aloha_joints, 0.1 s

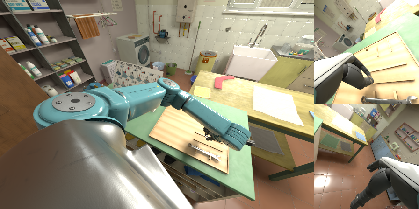R joints 94 102 -81 129 -110 70 -135, 371 -450 1142, 0 0 -100, 97 -24 0, 96, tips 15 -12 123, 21 106 124, 4 106 125. L joints 74 19 -95 97 43 -107 133, 467 125 948, 0 0 -100, -58 -81 0, 1, tips 15 -35 124, 16 -58 125, 6 -44 63. Torso joints 398. Base. Head 53 45. Camera 90 65 1458, 43 57 -70, 80 -60 0
[1.290, 0.339, -1.660, 1.691, 0.749, -1.863, 2.314, 0.01, 0.015, -0.035, 0.124, 0.016, -0.058, 0.125, 0.006, -0.044, 0.063, 1.638, 1.779, -1.422, 2.255, -1.916, 1.214, -2.359, 1.00, 0.015, -0.012, 0.123, 0.021, 0.106, 0.124, 0.004, 0.106, 0.125, 0.398, 0.000, 0.000, 0.000, 0.922, 0.779]

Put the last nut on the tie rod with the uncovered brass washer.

[1.319, 0.492, -1.702, 1.857, 0.804, -1.889, 2.420, 0.00, 0.016, -0.045, 0.121, 0.018, -0.048, 0.122, 0.006, -0.045, 0.062, 1.637, 1.779, -1.423, 2.256, -1.919, 1.214, -2.358, 1.00, 0.015, -0.012, 0.123, 0.021, 0.106, 0.124, 0.004, 0.106, 0.125, 0.399, 0.000, 0.000, 0.000, 0.922, 0.779]
